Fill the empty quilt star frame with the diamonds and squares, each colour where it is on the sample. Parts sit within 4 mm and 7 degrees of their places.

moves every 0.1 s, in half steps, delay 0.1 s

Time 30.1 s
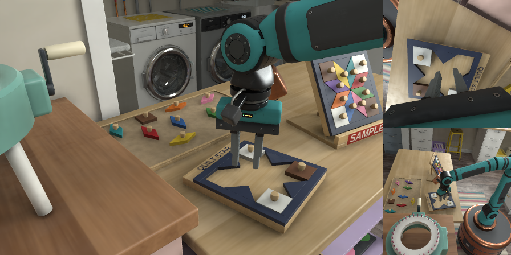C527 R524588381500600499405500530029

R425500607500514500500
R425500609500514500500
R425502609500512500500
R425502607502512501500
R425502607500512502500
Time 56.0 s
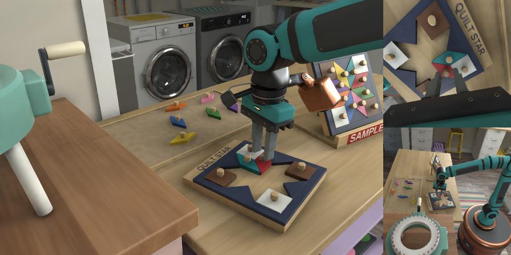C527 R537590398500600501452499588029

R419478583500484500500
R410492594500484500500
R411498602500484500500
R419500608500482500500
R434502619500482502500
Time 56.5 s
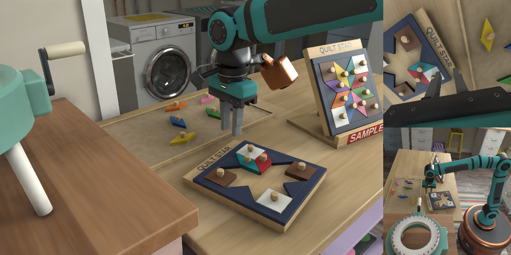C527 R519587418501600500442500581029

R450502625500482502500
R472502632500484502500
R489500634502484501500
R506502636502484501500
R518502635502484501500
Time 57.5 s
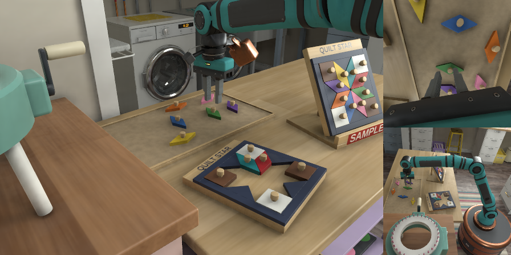C527 R516591468500600500424500565029

hold
hold
hold
R500516498
R500530498500500498500
R500536498
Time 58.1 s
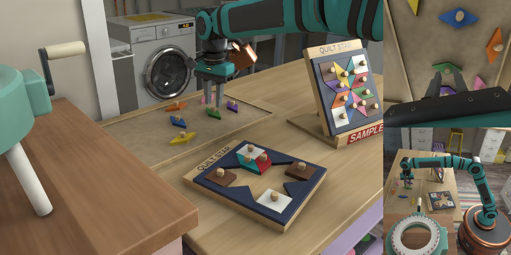C527 R517594469499600500423499564029

R500528498
R500516498
hold
hold
R502500500500500500471
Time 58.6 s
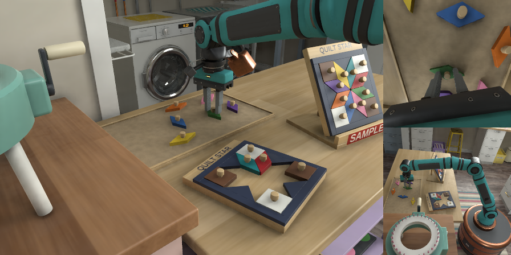C527 R516600469500600500423500564029

hold
hold
hold
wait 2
R501482498500494500500
R501462496500488500500
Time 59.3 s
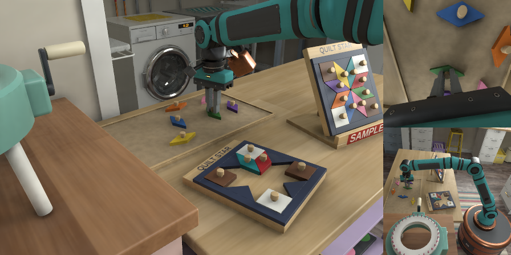C527 R516599469500600500423500564014

R504440485500474500500
R511432471500464500500
R522442445500456502500
R529460423500454502500
R535482407500452500500
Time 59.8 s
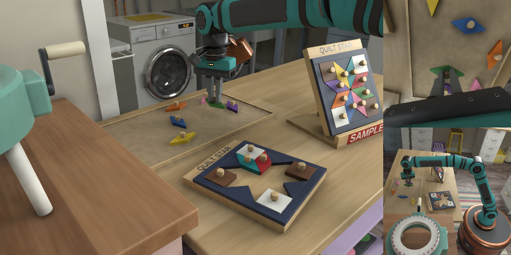C527 R518589465500600500412500548014

R536492403500452500500
R536498401500452500500
R536500401500452500500
R536500401500452500500
R538500400500452500500
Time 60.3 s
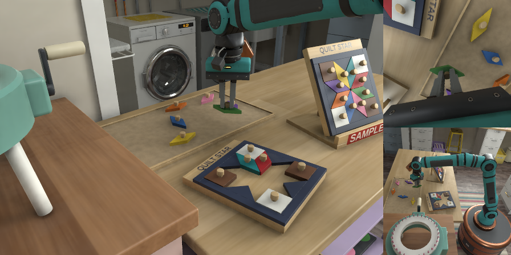C527 R525586445500600500401500514014

R538500400500452500500
R538500400500452500500
R536500401500452500500
R536500401498454500500
R536500401498454500500
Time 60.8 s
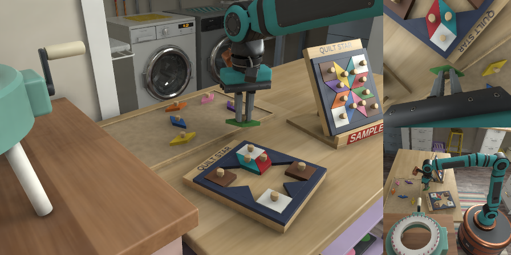C527 R533586424500600501402500478014

R538500402498452500500
R538500402500452500500
R536502403500452500500
R535504405500452500500
R531508414500454500500
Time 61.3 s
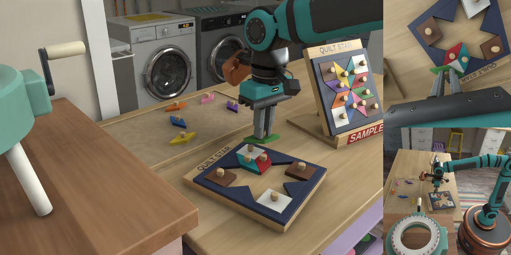C527 R540586403500600500416500445014

R525514434498462500500
R516520457498472500500
R509518477498482500500
hold
hold
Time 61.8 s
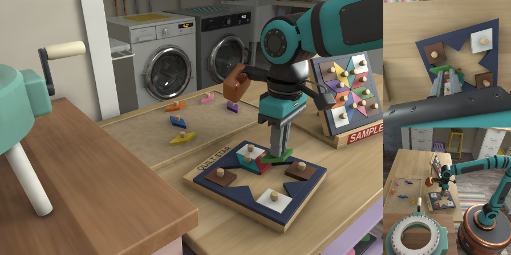C527 R545589390500600500434500425014

hold
hold
R504516499502500500500
R504530499
R504536499
R502530500
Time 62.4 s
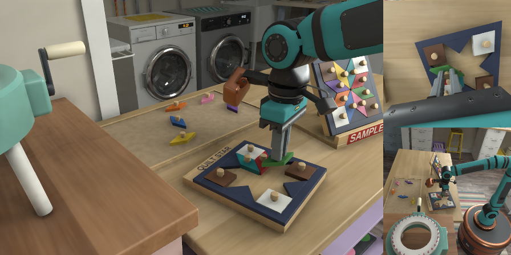C527 R545591390500600500435500424014

R504522499
R504514499
R504510501
R502508501
hold
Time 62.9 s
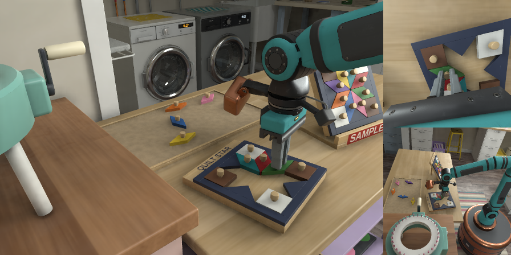C527 R546596390500600500435500424014

hold
hold
R501502498500500500515
hold
hold
hold
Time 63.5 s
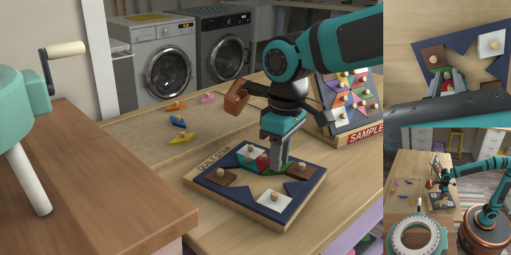C527 R546597390500600500435500424029

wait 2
R500476502502498500500
R498454511502496500500
R489446542500490500500
R479458575500484500500
R468478606500480500500
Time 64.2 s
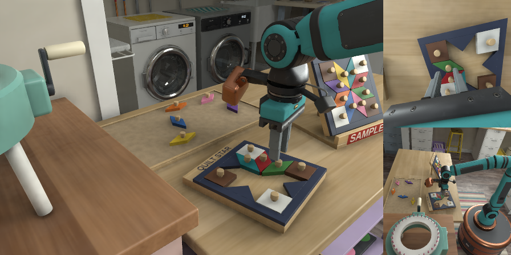C527 R544589396500600501439501421029

R464490622500480500500
R463498626500480500500
R463500628500480500500
R465502626500480500500
R465502626500480500500
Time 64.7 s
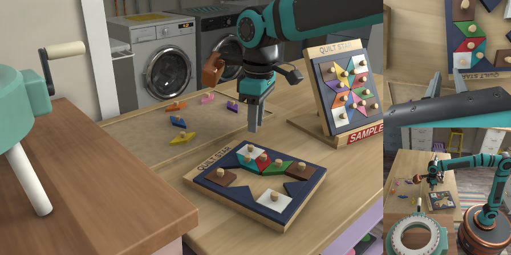C527 R536587423500600500452500413029

R465502626500480502500
R463500628502480501500
R463500626502480501500
R463500628502480500500
R463502628500480500500
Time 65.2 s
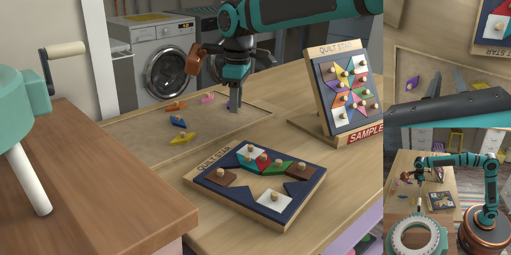C527 R529587447500600500464500407029

R463502628500480500500
R463502626500480500500
R463502626502480500500
R465502626502480500500
R465504626500480500500
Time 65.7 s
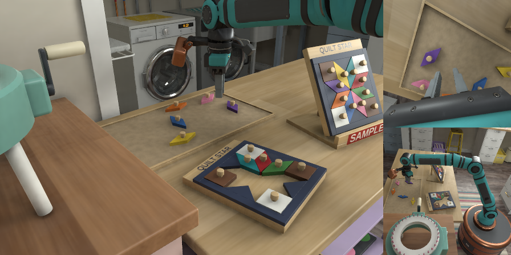C527 R521588475500600500478500402029

R465508620500480502500
R468516606500480502500
R477530575502482500500
R488538544502486500500
R494532518
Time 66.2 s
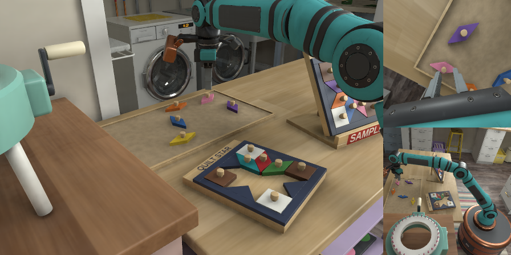C527 R514591498500600500493500400029

hold
hold
hold
R503516497
R504530499
R504536499
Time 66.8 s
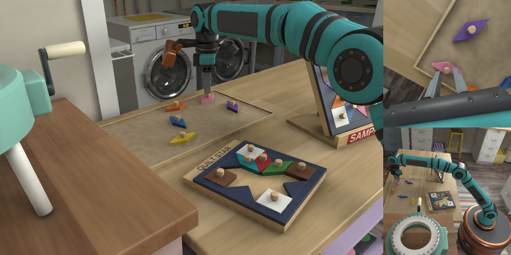C527 R514594499500600501495501400029

R502528500
R501516498
hold
hold
R501500498498500500471
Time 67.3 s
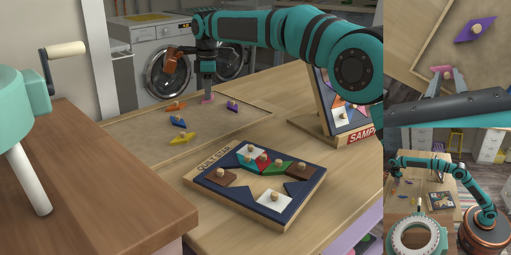C527 R514600499500600500495500400029

hold
hold
hold
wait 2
R500476500500504500500
R501452496500510498500
